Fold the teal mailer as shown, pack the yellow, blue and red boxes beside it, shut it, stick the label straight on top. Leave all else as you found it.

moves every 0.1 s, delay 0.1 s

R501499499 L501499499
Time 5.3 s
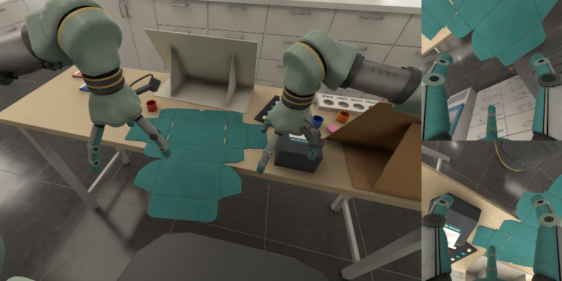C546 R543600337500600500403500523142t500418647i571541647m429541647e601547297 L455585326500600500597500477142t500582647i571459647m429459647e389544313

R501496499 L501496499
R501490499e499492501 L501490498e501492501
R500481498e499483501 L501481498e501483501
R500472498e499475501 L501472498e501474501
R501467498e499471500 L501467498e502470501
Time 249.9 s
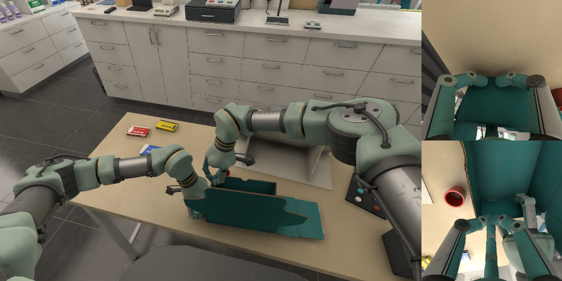C546 R503646345483598489434481428000t500493646i504504646m493503647e562560310 L498665327538591484470529591017t500516632i515491633m485491633e410601312

Rt500505498i492494496m511495495
Li492499497
Lt500502500i496497498m507502494
Rt500506497i491494495m512495494 Lt500511500i503493498m500497494
Lt500513501i505492498m498496495
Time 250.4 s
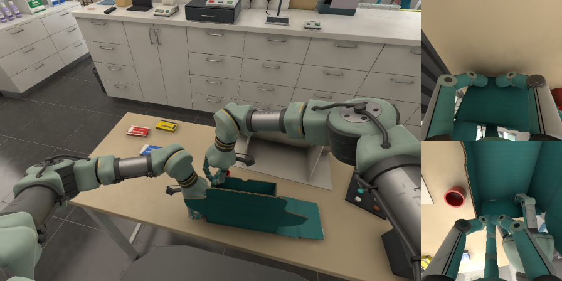C546 R503646345483598490434481428000t500493646i504504647m493503648e562560310 L498665327538591484470529591018t500517632i515491633m485491633e410601312

Rt500506498 Lt500508501i506492499m497496496
Lt500502500i506494500m497498498
Lm496498500
Li503502501m496499503
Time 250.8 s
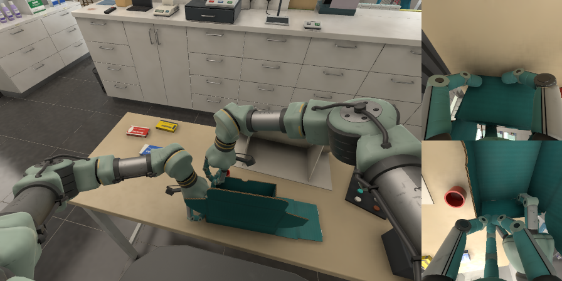C546 R503646345483598490434481428000t500493647i505504647m493503648e562560310 L498665327539591484470529591036t500527633i521483631m481487628e410601312

Rt500506497m512494494 Li502504501m496500504
hold
Li500502501
Lm499500501
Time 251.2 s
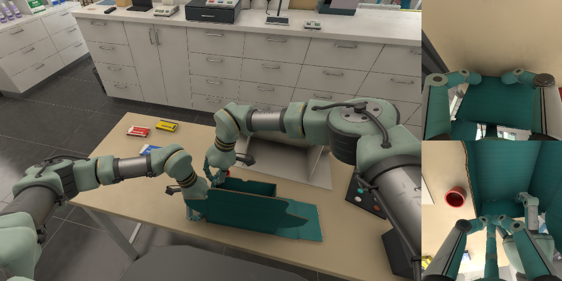C546 R503646346483598490433481428000t500493647i505504647m493503648e562560310 L498665327539591484470529591038t500527633i524486633m476486633e410601312

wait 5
R500502497
R500499497
R500494497
R500485497i491494495m511495493
R500475497t500507497i490493494m512494493
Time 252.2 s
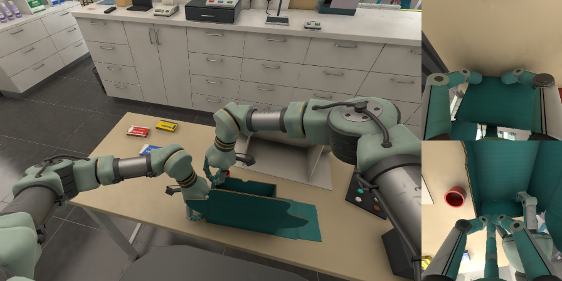C546 R503645345484598489434481428000t500493647i505504648m493503648e563558310 L498665327539591484470529591038t500527633i524486633m476486633e410601312

R501477498t500508496i488493493m513494492
R501486498t500509495i487492492m514493491
Rt500510495i486492491m515493490
Rt500510494i486491490m516492489
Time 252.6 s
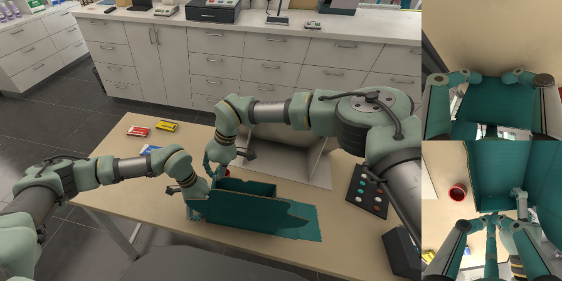C546 R503639345484598489434481428000t500493647i505504647m493503648e564554310 L498665327539591484470529591038t500527633i524486633m476486633e410601312

Rt500511494i485490489m517491489
R501499498t500506497i491494494m511495494
Rt500503498i495496497m507497496
hold
Rt500503498m507497496 L502498499
hold
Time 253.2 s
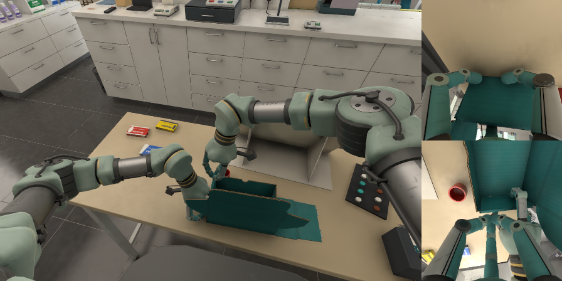C546 R503639345484598489434481428000t500492647i505503647m493503648e564554310 L498665327539591484470529591038t500527633i524486633m476486633e410601312

Ri495496496m507497496 L502498499
hold
hold
R523498494499507502500i495496497
R545497489498513504500m506497496
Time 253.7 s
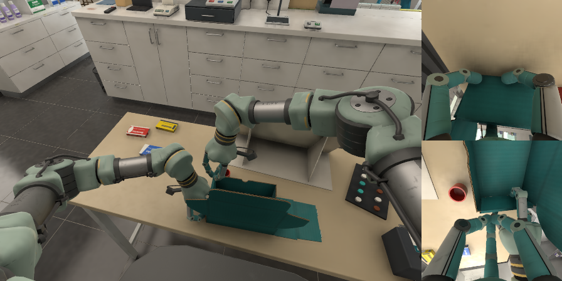C546 R503639345484598489433481428000t500492646i506503647m493502648e565554309 L498664327539591484470529591038t500527633i524486633m476486633e410601312

R563497486497519506500
R566497485497519507500 L502497498
R565497485497520507500e567501474 L501489498
R564497485497520507500e563500471 L500480499
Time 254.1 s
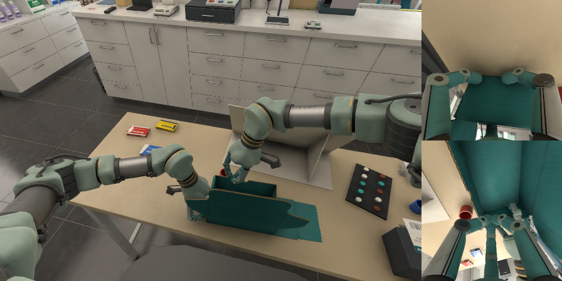C546 R523638341474596491421474445000t500492646i506503647m493502647e591554302 L498664327539591484470529591038t500527633i524486633m476486633e410601312

R563496485497520506500e559501467 L499474500
R563497485497519506500 L498472499
R563497485496519506500 L498472499
R564497486496519506500 L499470499
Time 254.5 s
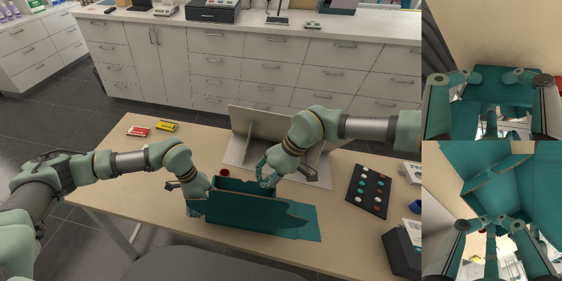C546 R546638336465594495412466466000t500492646i506503647m493502647e612554289 L498656327539591484470529591038t500527633i524486633m476486633e408596314

R564497486496520506500 L500469499
R563497485497520506500 L500468499
R563497485497520507500 L500477499
R563497485497519506500t500503498
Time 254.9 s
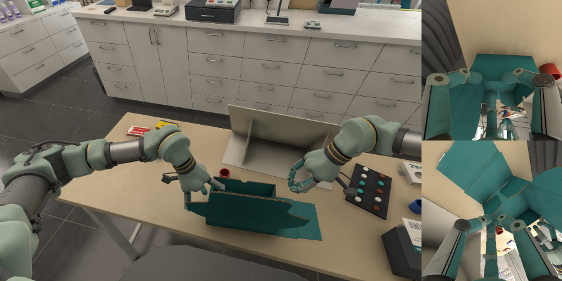C546 R568637332457590501410457490000t500492646i506503647m493502647e627556272 L497645327539591484470529591038t500527633i524487633m476486633e407591317

R563497485497519506500i495497497
R559497486497518506500
R540498490498513504500
R519498495
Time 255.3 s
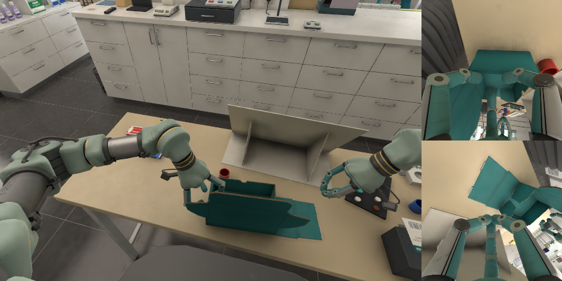C546 R590636327451587508414450513000t500492646i506503647m493502647e636558258 L497644328539591484470529591038t500527633i524487633m476486633e407591317

L499499499
hold
Ri496497497
hold
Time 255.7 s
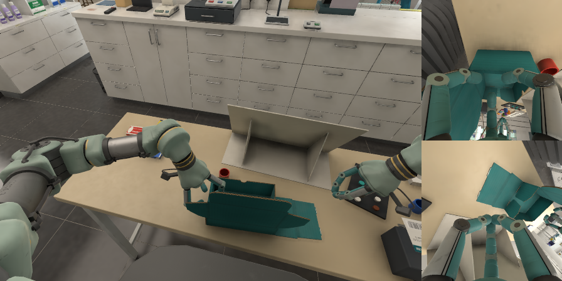C546 R593636327451587509415450516000t500492646i506503647m493502647e636558257 L497644328539591484470529591038t500527633i524487633m476486633e407591317

hold
R498499499
L498499499
hold
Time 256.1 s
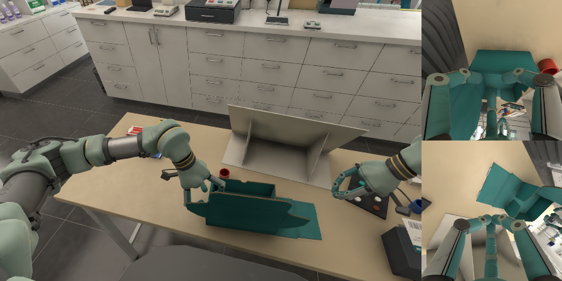C546 R593636327451587509415450516000t500492646i506503647m493502647e636558257 L497644328539591484470529591038t500527633i524487633m476486633e407591317

R498498499
hold
hold
hold
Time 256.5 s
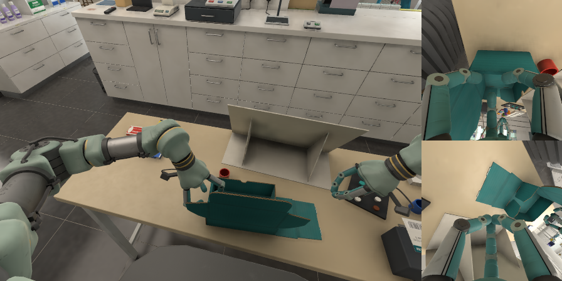C546 R592636327451587509415450516000t500492646i506503647m493502647e636558257 L497644328539591484470529591038t500527633i524487633m476486633e407591317

Rt500499501i499499500m502500499
Rt500484505i516508506m485509505
Rt500456508i535519508m467520507
Rt500444503i555532502m442534501
Rt500447495i551530494m454528497
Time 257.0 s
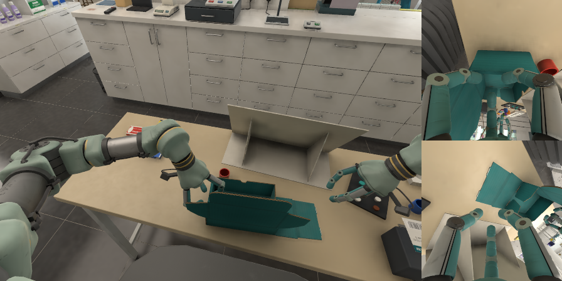C546 R592636327451587509415450516075t500451654i538521655m461521655e636558257 L497644328539591484470529591038t500527633i524487633m476486633e407591317

Rt500470494m471517494
Rt500485495i516509494m485509494
Rt500493497m492505496
hold
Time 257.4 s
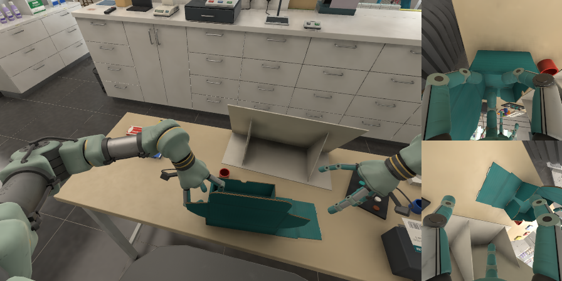C546 R593636327451587509415450516142t500419647i571540647m430540648e636558257 L497644328539591484470529591038t500527633i524487633m476486633e407591317

Rt500503500i497499500m502499499 L501499500501501500500
Rt500515500i489494499m510495499 L511500508503507502500
Rt500514500 L524501518505514503500
Rt500510499i491495499m509495499 L534502525507519504500
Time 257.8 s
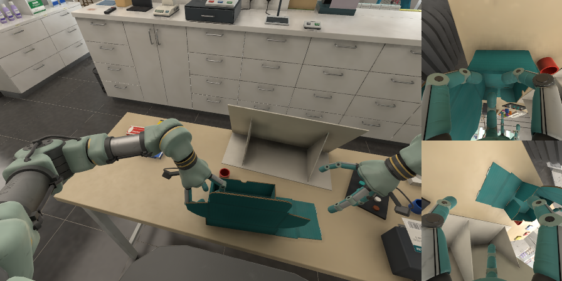C546 R593636327451587509415450516126t500431647i562535647m438536647e636558257 L501644331536592484476526594038t500527633i524487633m476486633e412590320

Rt500505500i490495500m510494500 L537503527508521505500
Rt500504500i489494500m511494500 L537503527509521505500
Rt500504500i489494500m511494500 L536502526509521505500
Rt500506500i490494500m511494500 L536502526509521505500
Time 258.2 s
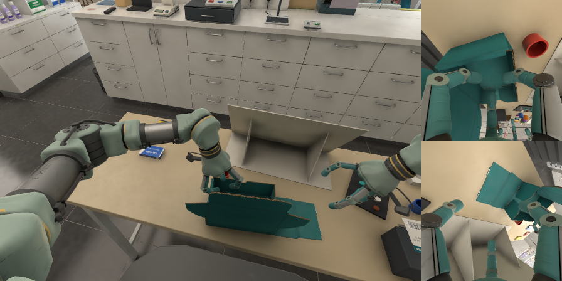C546 R592636327451587509415450516103t500437647i550529647m450529646e636558257 L513646340526595484500516599038t500527633i524487633m476486633e431585328

Rt500507500i489494500m511494500 L534502525508521505500
Rt500508500i490494498m511494498 L524501518506515503500
Rt500509500i496497500m504497500 L512501509
Rt500509500i496497498m504497498 L503506501
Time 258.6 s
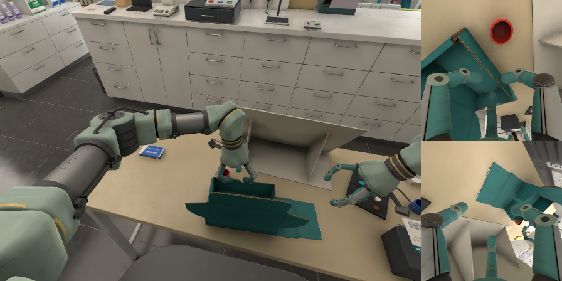C546 R592636327451587509415450516079t500447647i539522646m462522645e635558257 L523647348519597487520509598038t500527633i524487633m476486633e445581331

Rt500509500i497498498 L501513497
Rt500501500i496498499m504498499 L502519495
R500497499t500509499i487493496m513493496 L503521496
R511486496503500501500t500505497i500500499m500500499 L503522496
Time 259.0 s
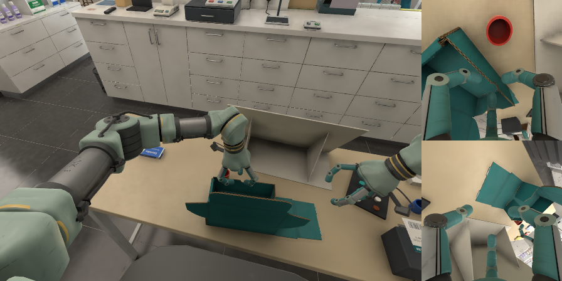C546 R592636327451587509415450515065t500454647i533519644m467519644e636558257 L524653347519597487520509598038t500527633i524487633m476486633e448585330

R523473493506500502500t500510498i492495497m508495497 L503521497
R524475490511499503500t500500498i506504501m494503501 L502514496
R515490489515499503500i505503501m495503501 L501506497
R497515491516498503500e506514480
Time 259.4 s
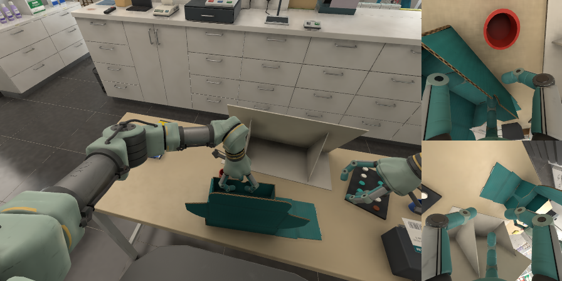C546 R599629324448583518416446509062t500460644i533519643m467519643e639557247 L525659346519597487520509598038t500527633i524487633m476486633e449588329

R482533495514499503500e501521492
R472544498512499503500e497527502
R469547499511499503500e495532505
R470547498513499503500e494535504
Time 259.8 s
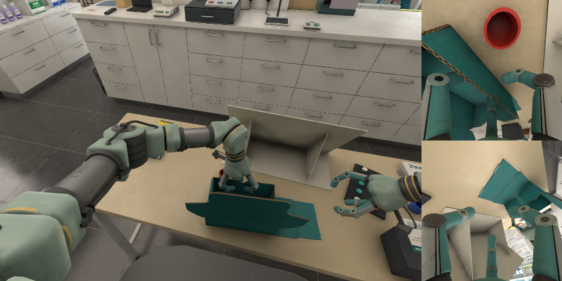C546 R592644324445577530418442499066t500459644i535520643m465521643e640565245 L525660346519597487519509598038t500527633i524487633m476486633e449589329

R472545496514499503500
R481532495510500502500
R490515497
R497502499502501500500
